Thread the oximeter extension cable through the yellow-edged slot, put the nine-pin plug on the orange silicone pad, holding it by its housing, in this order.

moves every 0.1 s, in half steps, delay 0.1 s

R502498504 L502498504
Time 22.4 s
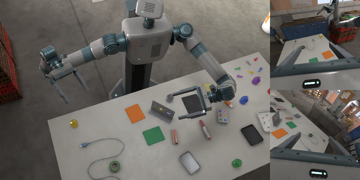C559 R442788415558544431441465428128e383835492 L571796408407536488486495599128e665831469

R502494504 L502494504
R502486504e500488500 L500486503e498490499
R500474503e500476500 L500476503e498478499
R500460503e500462500 L500462503e498464499
R500448503e498450499 L502450504e498452499
R502436504e497438498 L503438502e498442496
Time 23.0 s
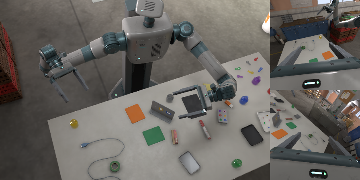C559 R442784415558544431441465428128e383831492 L571793408407536488485495599128e665827469

R502432504e497434498 L503432502e498438496
R503434502e497434498 L503434502e498438496
R503442502e500442500 L500442503e498444499
R503442502e500444500 L500442503e498444499
R500442503e500444500 L500442503e498444499
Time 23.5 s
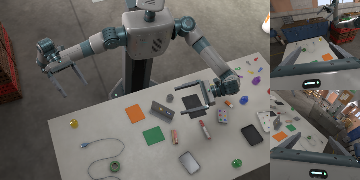C559 R442772415558544431441465428128e382818491 L571780408407536488486495599128e665815469

R500444503e500446500 L502442504e498446499
R502444504e500446500 L502444504e498448499
R502442504e500444500 L502444504e498446499
R502442504e500444500 L502444504e498446499
R502442504e500444500 L502444504e498446499
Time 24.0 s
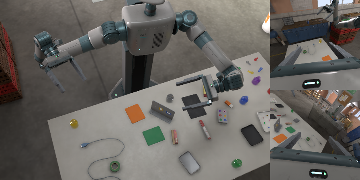C559 R442760415558544431441465428128e382807491 L571768408407536488485495599128e665803469

R502444504e500446500 L502444504e498446499
R502444504e500446500 L503444502e498446499
R500444503e500446500 L502444501e498446499
R500444503e500446500 L500444503e498446499
R502444504e500446500 L502444504e498446499
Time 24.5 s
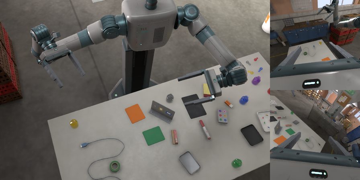C559 R442749415558544431441465428128e382796491 L571757408407536488486495599128e665792469

R502446504e500448500 L502446504e498448499
R502454504e502454501 L502454504e499454502
R502464504e503466502 L502466504e498464503
hold
hold
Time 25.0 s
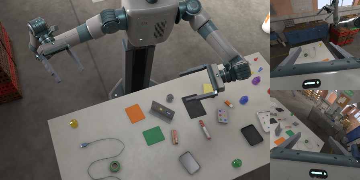C559 R442739415558544431441465428128e382786492 L571747408407536488486495599128e665782469

hold
hold
B499498501
L502496504 B496491506
B492480514
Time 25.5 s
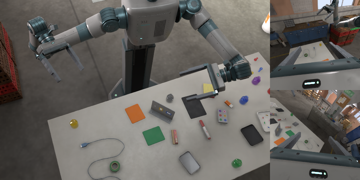C559 R442738415558544431441465428128e382785492 L571746408407535488485495599128e664781469

R495498504 B487469522
B483459529
B480450534
B478445538
B477442540
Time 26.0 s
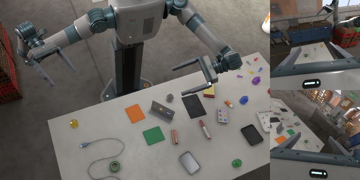C559 R433738409565544437449464422128e368785481 L563746416409535478475495597128e651781484

B478442540
B479445539
B480450536
B482456531
B486465524
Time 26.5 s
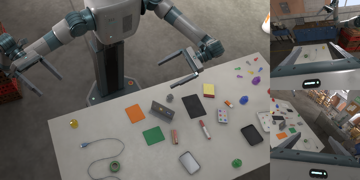C559 R422738399573544448461465415128e347785460 L549746424413536465461495592128e626781505

B491477516
B495489508
hold
hold
hold
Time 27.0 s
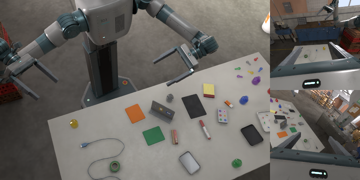C559 R419738396575544451464465414128e340784451 L545746426415535462457495590128e617781513

L493496503
hold
hold
hold
hold
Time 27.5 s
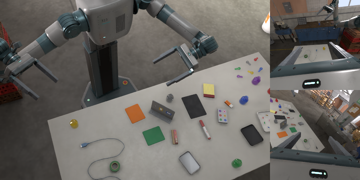C559 R419738396575544451464465414128e340785452 L544746426415536462457495590128e617781512

hold
hold
hold
hold
R500502503500500500460
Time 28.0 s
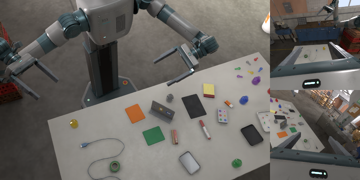C559 R419738396575544451464465414128e340785452 L545746426415536462457495590128e617781512

R506528499502496504460
R511560495506490509460
R514594488508484513463
R517618483510480517500
R518632481512480518500
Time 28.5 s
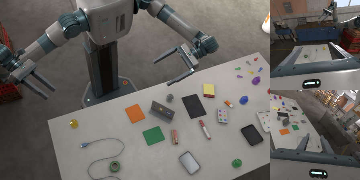C559 R421749394576549457471466411050e341788453 L545746426415536462457495590128e617781512

R518638481513478519500
R518640481513478519500e502522518
R517640483512478521500
R516640482512478521500
R516640482512478521500
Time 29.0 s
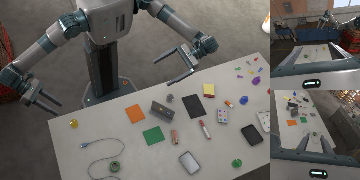C559 R425778389574563474491472405050e343795457 L545746426415536462457495590128e617781512

R516640482512478521500
R516640482512480521500
R514640480511480520500
R514638480511478520500
R514638480511478520500
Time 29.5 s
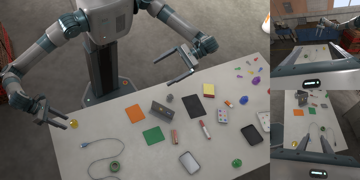C559 R428808384567574492510481402050e343796456 L545746426415536462457495590128e617781512

R514638480512478521500
R512638479512480521500e540508447
R512636479511480520500e554524445
R514636480511480520500e566538449
R514636483509480519500e571544452
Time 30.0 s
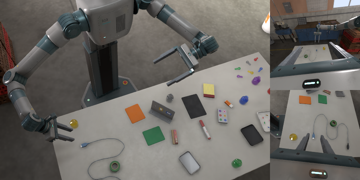C559 R430838379555583509528493404050e349796447 L545746426415536462457495590128e617781512

R515630489507484515500e567548464
R515620493505490511500e559548476
R513596499503494507500e545540488
R510572503e532532496
R507540505
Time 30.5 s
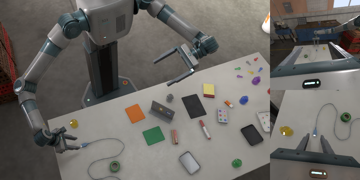C559 R433863377547586519537500407050e362805440 L545746426415536462457495590128e617781512

hold
R500504503
hold
hold
hold
hold
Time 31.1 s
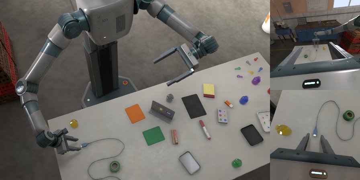C559 R434867377547586519537500407050e364807441 L545746426415536462457495590128e617781512

hold
R502494504
R501494506
R501494506
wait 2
R511512505499500502488
R520526509
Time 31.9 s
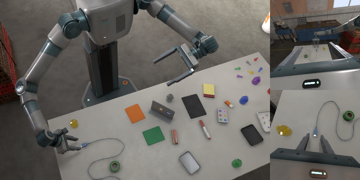C559 R434866378547586519537500407050e363807441 L545746426415536462457495590128e617781512

R530540514
R531542515
R528538512
R523528509
R514516508
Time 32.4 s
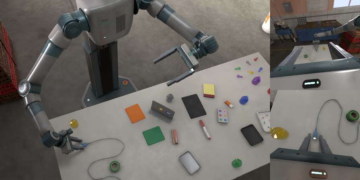C559 R439874379546587519537500407038e366811442 L545746426415536462457495590128e617781512

hold
R502500504
R502500504500500500462
hold
hold
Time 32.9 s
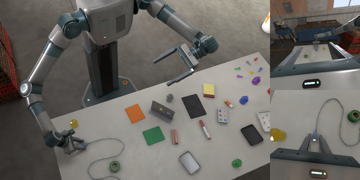C559 R441876380546587518537500407029e368812442 L545746426415536462457495590128e617781512

hold
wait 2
R502468504 L502502504502500501460
R500436503 L502506504504498501460
R500396497498502499500e483468486 L503510502504498501460
R500374490500504497500e485462480 L502512504506498499460
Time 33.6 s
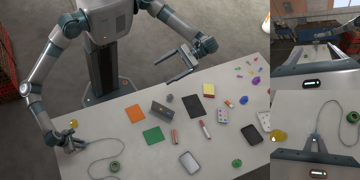C559 R441872380546587518537500407021e367811441 L545747426415536462457494590096e617781512

R501362478500508493500e490458473 L500514503507498500460
R500358466501512491500e494456467 L502516501507498500471
R500358456501514488500e499456463 L503518500509496501500
R500360451501516488500e503458461 L503520500509496501500
R501360450501516488500e509458460 L503520502509496501500
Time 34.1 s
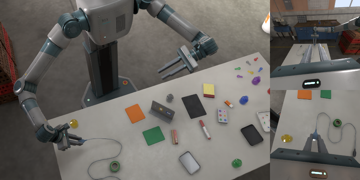C559 R441845374551585515531498405021e363802436 L545750426415537462456489589029e617781513

R501360450502518487500 L502520504509496501500
R503358448500518486500 L503522502510496500500
R503360448499518487500 L503522502512496501500
R504360446499518487500 L502524501512496501500
R505360447499518487500e533456450 L502524501512496501500
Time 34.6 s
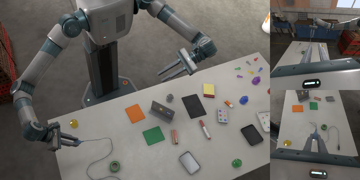C559 R441816363560580509519497402021e365792428 L546755425416540463453483587029e617783514

R508360447499518487500 L503524500512498501500
R511360446499518487500e531440449 L504524501512498501500
R511362446501518488500e525426451 L504524501512496501500
R512360445499518487500 L503524502512496501500
R514360446499518487500 L503524502512496501500
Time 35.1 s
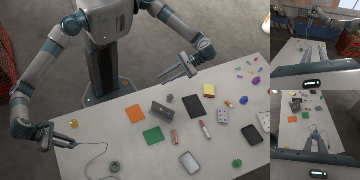C559 R443788351567575501506497400021e370780419 L546760425417542464452475584029e617784515

R514360446499518487500 L502524501512496501500
R515360447499518487500e547424455 L502524501510496500500
R515360447499518487500e543416460 L502524501510496500500
R514360446499518487500 L503524502510496503500
R514360446499520487500 L503524502510496503500
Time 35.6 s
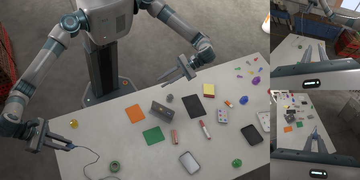C559 R445760339573568493493497400021e378764409 L546766424417545465449468580029e617785515

R518360447499520487500 L503524502512496501500
R526360450498520489500 L502524501512496501500
R538362456498518489500 L502524501512496501500
R551366463498518489500 L503524502512496501500
R570372471498516489500 L503522502512496501500
